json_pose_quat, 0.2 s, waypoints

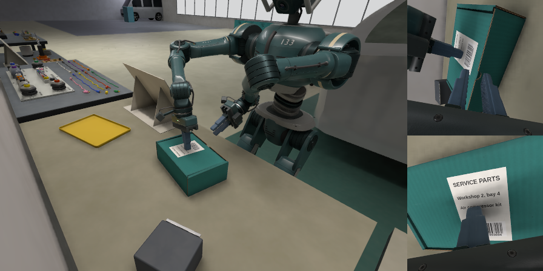R 495 -16 96, 1 23 -97, -2 -97 -23, 0. L 360 -22 123, 86 -1 -50, -50 1 -86, 20. Base. Camera 857 576 554, -51 -69 -51, -82 58 3
{"right": {"position": [0.495, -0.016, 0.096], "rotation": [0.115, -0.993, 0.010, -0.004], "gripper": 0.000}, "left": {"position": [0.360, -0.022, 0.123], "rotation": [0.353, -0.608, 0.618, -0.353], "gripper": 0.020}, "base": [0.000, 0.000, 0.000]}

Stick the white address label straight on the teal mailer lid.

{"right": {"position": [0.459, -0.014, 0.102], "rotation": [0.120, -0.993, 0.013, -0.001]}, "left": {"position": [0.359, -0.022, 0.123], "rotation": [0.356, -0.609, 0.617, -0.349]}, "base": [0.000, 0.000, -0.001]}
